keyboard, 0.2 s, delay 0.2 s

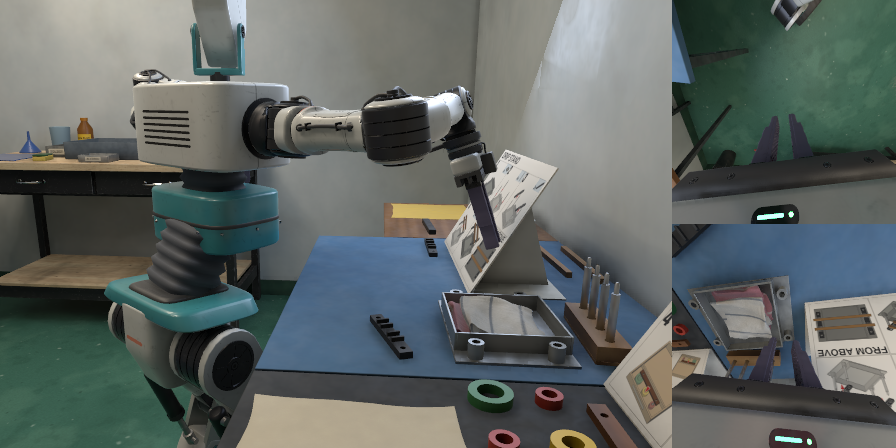R 293 245 932, 32 94 -12, 35 0 94, 29. L -281 250 1513, -5 97 24, -98 0 -18, 19. Base. Camera 1180, 0 23 97, 100 0 0

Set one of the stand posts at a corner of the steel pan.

R> d40 r14 s21
